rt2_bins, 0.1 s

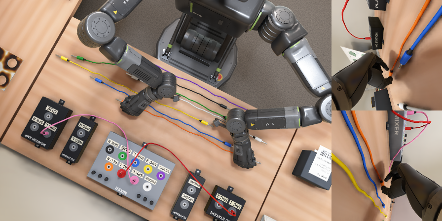R 515 -147 21, 6 -74 -67, 100 8 0, 5, tips 16 32 123, 16 62 124, 6 43 73, -10 40 65, -21 39 59. L 493 400 20, -8 74 -67, -99 -11 0, 10, tips 15 -29 123, 16 -65 125, 6 -43 74, -10 -40 65, -22 -39 59. Base. Camera 584 55 1150, -10 -4 -99, -45 89 1

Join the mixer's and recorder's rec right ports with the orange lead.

0 128 129 126 128 128 128 249 127 125 128 127 130 128 128 128 128 128 128 128 128 128 128 128 128 126 128 128 128 233 129 134 127 128 123 127 128 128 128 128 128 128 128 128 128 128 128 128
